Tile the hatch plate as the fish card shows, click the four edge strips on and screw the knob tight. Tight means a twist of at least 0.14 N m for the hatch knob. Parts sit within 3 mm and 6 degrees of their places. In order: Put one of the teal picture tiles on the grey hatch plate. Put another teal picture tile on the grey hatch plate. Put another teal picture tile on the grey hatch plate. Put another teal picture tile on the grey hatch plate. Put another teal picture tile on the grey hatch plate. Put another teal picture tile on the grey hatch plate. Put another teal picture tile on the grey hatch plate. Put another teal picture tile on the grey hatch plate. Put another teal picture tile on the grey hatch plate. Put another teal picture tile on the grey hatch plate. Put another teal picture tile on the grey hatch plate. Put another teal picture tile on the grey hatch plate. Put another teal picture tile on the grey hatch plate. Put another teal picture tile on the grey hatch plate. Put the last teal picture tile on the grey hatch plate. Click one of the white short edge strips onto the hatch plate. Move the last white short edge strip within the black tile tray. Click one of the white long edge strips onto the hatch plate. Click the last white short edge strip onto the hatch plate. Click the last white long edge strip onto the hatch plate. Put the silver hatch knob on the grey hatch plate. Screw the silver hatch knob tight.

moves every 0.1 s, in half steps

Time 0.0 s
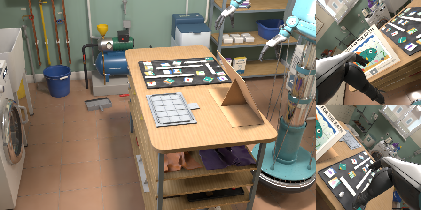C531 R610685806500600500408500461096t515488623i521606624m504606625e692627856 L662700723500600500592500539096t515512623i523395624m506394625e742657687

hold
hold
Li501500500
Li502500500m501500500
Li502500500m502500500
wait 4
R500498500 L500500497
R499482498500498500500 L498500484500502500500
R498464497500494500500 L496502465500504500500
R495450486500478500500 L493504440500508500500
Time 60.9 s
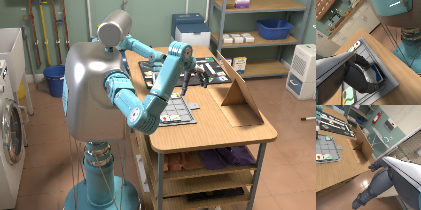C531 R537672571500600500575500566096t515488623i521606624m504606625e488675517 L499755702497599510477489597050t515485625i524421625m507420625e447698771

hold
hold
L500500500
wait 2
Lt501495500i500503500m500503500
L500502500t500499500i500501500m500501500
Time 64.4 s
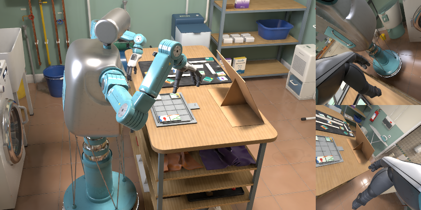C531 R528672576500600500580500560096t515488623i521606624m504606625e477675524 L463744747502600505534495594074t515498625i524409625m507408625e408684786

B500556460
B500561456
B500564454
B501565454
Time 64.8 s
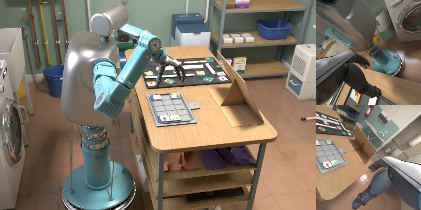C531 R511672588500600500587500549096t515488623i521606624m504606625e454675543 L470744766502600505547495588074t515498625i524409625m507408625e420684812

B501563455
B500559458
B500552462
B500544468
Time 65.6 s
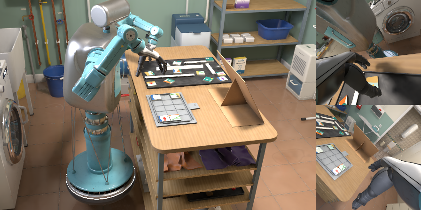C531 R492672607500600500594500533096t515488623i521606624m504606625e427675574 L482745789503600504561495579074t515498625i524409625m507408625e443684845

hold
hold
hold
hold
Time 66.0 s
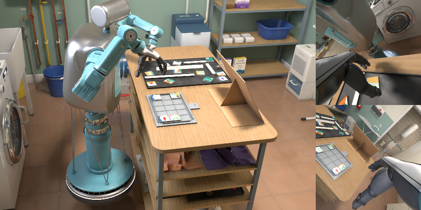C531 R492672606500600500594500534096t515488623i521606624m504606625e427675574 L482744789503600504561495579074t515498625i524409625m507408625e443684845

hold
L501500502
L506500521500506500500
L512502543498514501500
L524502562498524501500
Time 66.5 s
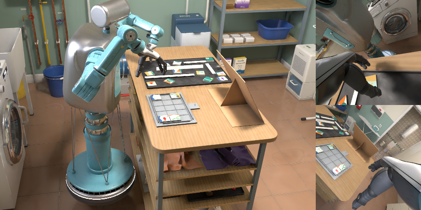C531 R492672606500600500594500533096t515488623i521606624m504606625e427675574 L483745793503600504564495576074t515498625i524409625m507408625e443684845

L539504571498530501500
L559506576498536504500
L578510577498540504500
L592516569500540503500
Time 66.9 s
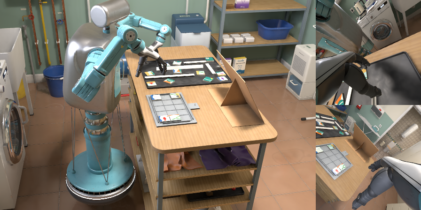C531 R492672606500600500594500533096t515488623i521606624m504606625e427675574 L495746808502600500581499558074t515498625i524409625m507408625e452687843

L596520558501536502500
L587520542501528502500
L572522529503522500500
L548522517502514499500
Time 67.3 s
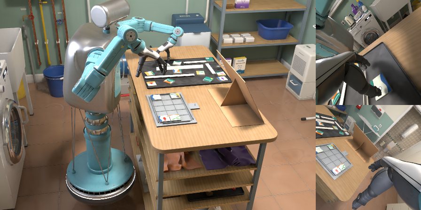C531 R492672606500600500594500533096t515488623i521606624m504606625e427675574 L512750818500600499592501540074t515498625i524409625m507408625e469694835

L527520510502508499500e530504483
L512512503
L506504501
hold
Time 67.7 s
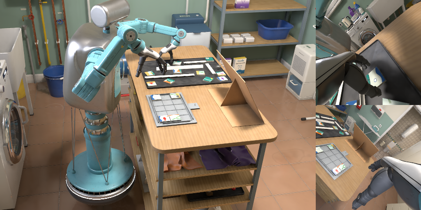C531 R492672606500600500594500533096t515488623i521606624m504606625e427675574 L515753819500600500593500537074t515498625i524409625m507408625e472694833

hold
L500514500t500499500i500503500m500503500
L500526500t500493500i500509500m500508500
L500528500t500490500i500512500m500512500
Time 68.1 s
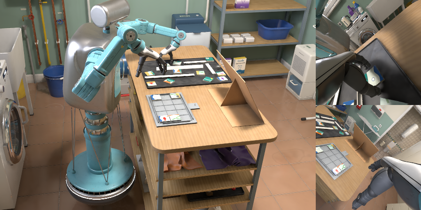C531 R492672606500600500594500533096t515488623i521606624m504606625e427675574 L516756819500600500593500537064t515494625i524415625m507414625e473695833

L502522499t500490500i500512500m500512500
L500512500t500491500i500505500m500505500
Lt500501500i500501500m500501500
Lt500498500i500501500m500502500
L500504500t500494499i500503499m499504499
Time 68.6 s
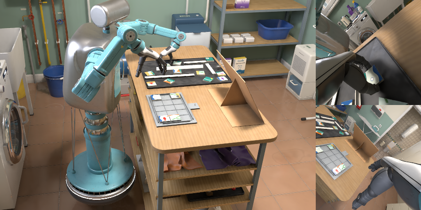C531 R492672606500600500594500533096t515488623i521606624m504606625e427675574 L516758819500600500593500537053t515489625i524422625m507421625e473696832

L501500502t501491499i499505499m499505499
L501494502m500503499
L500484500t501489499i500506500m500505499
L499474496500498500500i500507500
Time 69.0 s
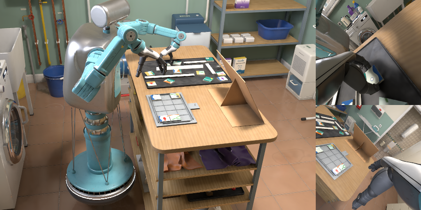C531 R492672606500600500594500533096t515488623i521606624m504606625e427675574 L516756819500600500593500537050t515488624i524423625m506422625e473696832

L496468478500494500500t500489499m500506499
L492466453500488500500
L489468423502480499500
L487474397502472499500
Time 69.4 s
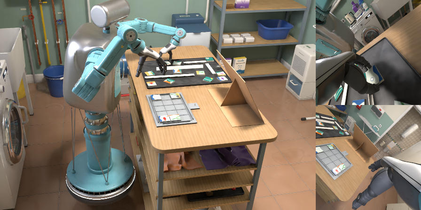C531 R492672606500600500594500533096t515488623i521606624m504606625e427675574 L514750810501600501590499545050t515488624i524423625m507423625e471694834

L484480382500468497500e503494500
L483486378500466497500
L485488376500466497500
L486490375500464497500
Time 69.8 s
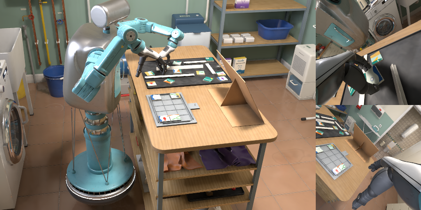C531 R492672606500600500594500533096t515488623i521606624m504606625e427675574 L511746785503600503577496564050t515488624i524423625m507423625e472694833

L488492374500464497500
L489494373500464497500e532508476
L489498373500464497500e539506468
L489498373500462497500
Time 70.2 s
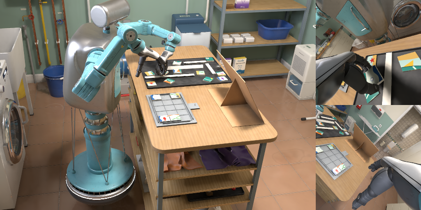C531 R492672606500600500594500533096t515488623i521606624m504606625e427675574 L509745759504600506558493581050t515488624i524423626m507423625e479696828

L491498374502462499500
L492500373502462499500
L492502373502460496500
L489504373502460496500e558504424
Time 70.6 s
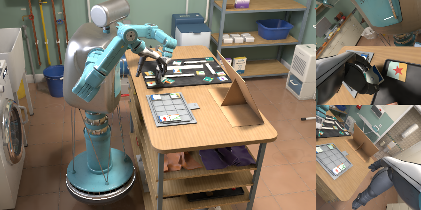C531 R492672606500600500594500533096t515488623i521606624m504606625e427675574 L507745733503599510533490594050t515488624i524423626m507423625e490698816

L489506373503458498500
L491508372503458498500
L489510373503458498500
L490514377503458498500
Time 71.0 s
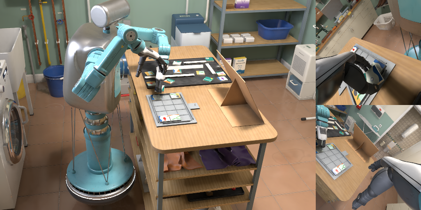C531 R492672606500600500594500533096t515488623i521606624m504606625e427675574 L504747707500599514504486599050t515488624i524423626m507423625e501700796

L491518394502464499500
L492522416502470499500
L496522445502480499500
L499520468499488498500
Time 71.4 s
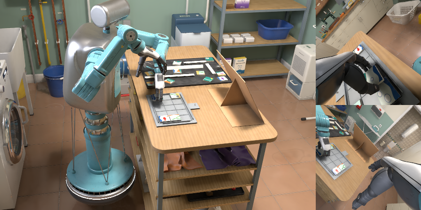C531 R492672606500600500594500533096t515488623i521606624m504606625e427675574 L502750690497599516483484597050t515488624i524423626m507423625e505702778

L499514486
hold
hold
hold
L503504498500498500500
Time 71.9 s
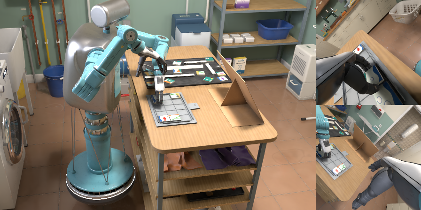C531 R492672606500600500594500533096t515488623i521606624m504606625e427675574 L502752688497599515481485597050t515488624i524423626m507423625e505704777

L504506495
L502508493502498499500
L500508497
L500510500
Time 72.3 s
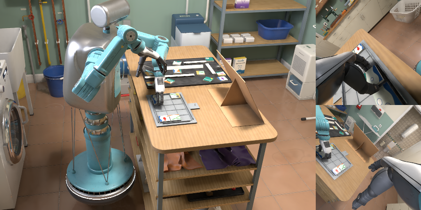C531 R492672606500600500594500533096t515488623i521606624m504606625e427675574 L503754687497599515479485597050t515488624i524423626m507423625e505705775

L500510500
L500508500
hold
hold
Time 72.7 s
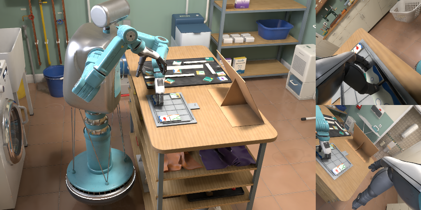C531 R492672606500600500594500533096t515488623i521606624m504606625e427675574 L503755687497599515479485597050t515488624i524423626m507423625e504705776

hold
L500500500t501495500i499503500m500502500
L500502500t499500500i500501500m500501500
Lt500501500i500499500m500499500
Lt500501500i500498500m500498500
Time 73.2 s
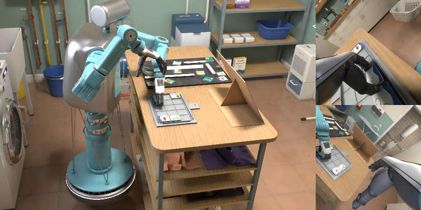C531 R492672606500600500594500533096t515488623i521606624m504606625e427675574 L503756687497599515479485597053t515490624i524423626m507422625e504706776

L500500500t500501500i500497500m500497500
L500494500t500502500i500496500m500497500
L500486500t500508500i500487500m500491500
L501478504500498500500i500487500m500489500
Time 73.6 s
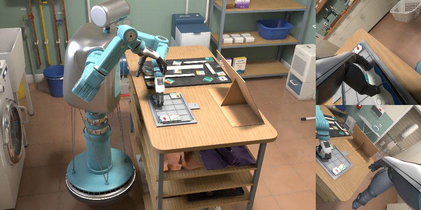C531 R492672606500600500594500533096t515488623i521606624m504606625e427675574 L503754687497599515479485597066t515495625i524414626m507415625e505705776

L510474523498490501500i500491500e502480523
L522476546498478501500t500501500i500497500
L536480578497462500500
L543484603496452498500
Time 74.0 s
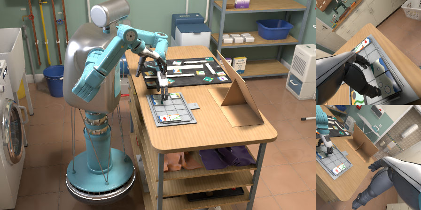C531 R492672606500600500594500533096t515488623i521606624m504606625e427675574 L508749699495599512460487591074t515498624i524408626m507409625e504702785

L546488618495448496500
L547492622495448496500
L547496622498450497500
L545498624498452497500e444484595
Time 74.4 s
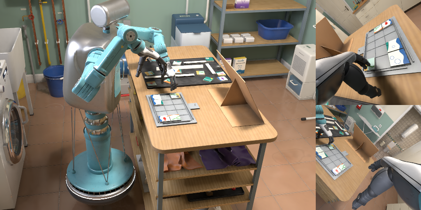C531 R492672606500600500594500534096t515488623i521606624m504606625e427675574 L518747724494600507430491571074t515498625i524408626m507409625e495701808

L543498623498452497500
L541500624498454497500
L538502624499454496500
L535504626499456496500
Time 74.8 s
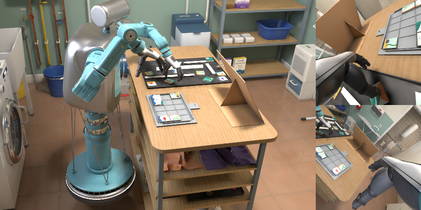C531 R492672606500600500594500534096t515488623i521606624m504606625e427675574 L526747750495600502410494543074t515498625i524408626m507409625e481698826

L532504626499456496500
L531506627499456496500
L528508627499458496500e432472543
L527512625501460494500
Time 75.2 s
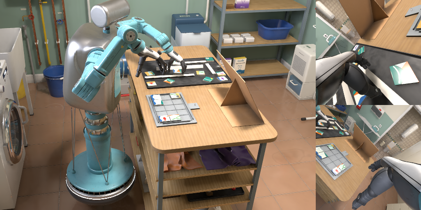C531 R492672606500600500594500533096t515488623i521606624m504606625e427675574 L533749777498600500401498514074t515498625i524408626m507409625e466694837

L522512609501464494500
L513516588500470497500
L509516558500480497500
L504516535502490499500
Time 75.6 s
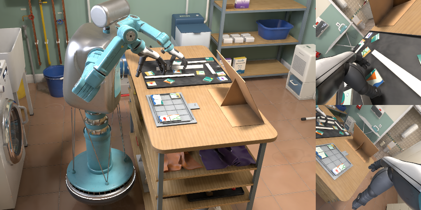C531 R492672606500600500594500533096t515488623i521606624m504606625e427675574 L535752793500600500400500495074t515498625i524408626m507409625e457691841

L502510516502496499500
hold
hold
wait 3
L500500497
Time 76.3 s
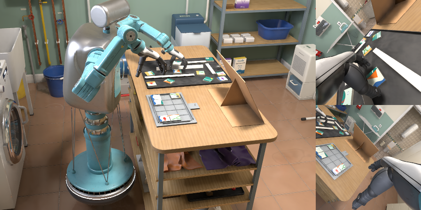C531 R492672606500600500594500533096t515488623i521606624m504606625e427675574 L535753794500600500400500494074t515498625i524408626m507409625e457692841

hold
hold
hold
L498512501t501495500i500504500m500506500
L497524502500498500500t501489500i500510500m500511500
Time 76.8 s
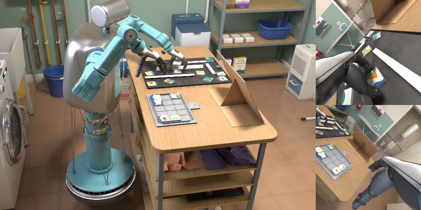C531 R492672606500600500594500533096t515488623i521606624m504606625e427675574 L535754794500600500400500494072t515497625i524409626m507410625e457692841

L498528501t500489500i500510500m500512500
L500522500t500489500i500510500m500506500
L500512500t500497500i500504500m500505500
Lt500502500i500505500m499500500
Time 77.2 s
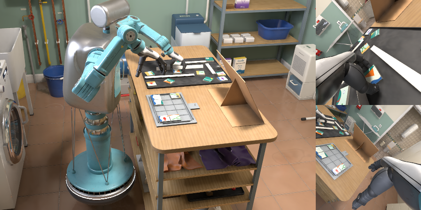C531 R492672606500600500594500533096t515488623i521606624m504606625e427675574 L535757794500600500400501493052t515487625i524420626m507420625e457693840

Lt500499500i500502500m500502500
L498504501t500494499i500503499m500503499
L498500501t501489499i499504499m500505499
L498494501
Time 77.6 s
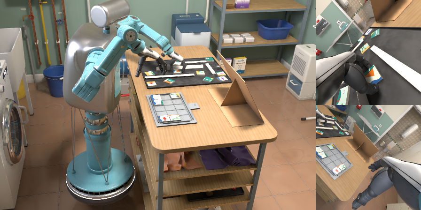C531 R492672606500600500594500533096t515488623i521606624m504606625e427675574 L535758794500600500400500493051t515487624i524421625m506421625e457693840

L500484500499500498500t501489499i499506499m500506499
L502474496
L512472479500500500500t500489499i500506500
L525474456
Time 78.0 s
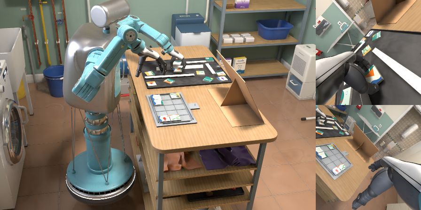C531 R492672606500600500594500533096t515488623i521606624m504606625e427675574 L536753792501600500400501493050t515487624i524422625m506422625e458692840

L537478427501500502500
L543482408500498503500e588522451
L542484396500496503500e594520439
L538488391e593520427
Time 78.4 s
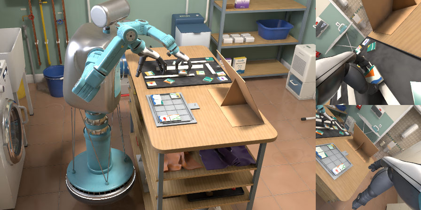C531 R492672606500600500594500533096t515488623i521606624m504606625e427675574 L544749775499600500400499492050t515487624i524422626m507422625e475697831

L530492387501498502500e587520422
L523494385500496503500e581518414
L515492384500496503500e573514410
L507494382500496503500e563512408
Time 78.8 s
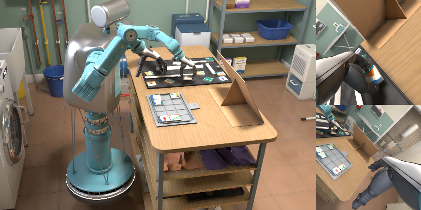C531 R492672606500600500594500533096t515488623i521606624m504606625e427675574 L549748751497600500401497489050t515487624i524422626m507422625e492701814

L497496382e555510406
L488498384500496503500e545508404
L476500385e538508404
L466500388500496503500e529508403
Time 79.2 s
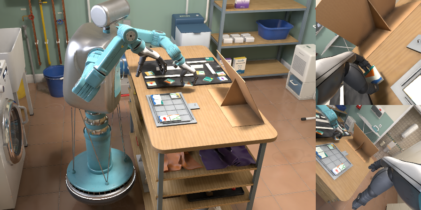C531 R492672606500600500594500533096t515488623i521606624m504606625e427675574 L547747726495600500401495487050t515487624i524422626m507422625e502702793

L455500391e522510406
L449500393498496501500e515508406
L441502399500496503500
L435504404498496504500
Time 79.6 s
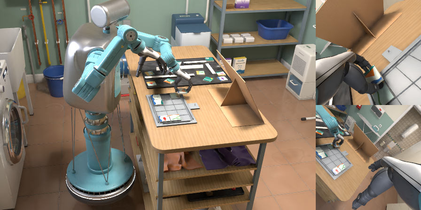C531 R492672606500600500594500533096t515488623i521606624m504606625e427675574 L536748704493600499402493484050t515487624i524422626m507422625e505704773

L426504408e501492414
L422506413500498503500e499474416
L417506417500498503500e498460414
L417508423500498503500e489470416
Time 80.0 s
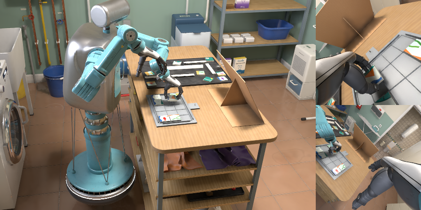C531 R492672606500600500594500533096t515488623i521606624m504606625e427675574 L520749686491600498402491482050t515487624i524422626m507422625e505700755

L425510437500498503500e483490428
L438510451500498503500e480506443
L458512467e484512462
L474512479e490508477
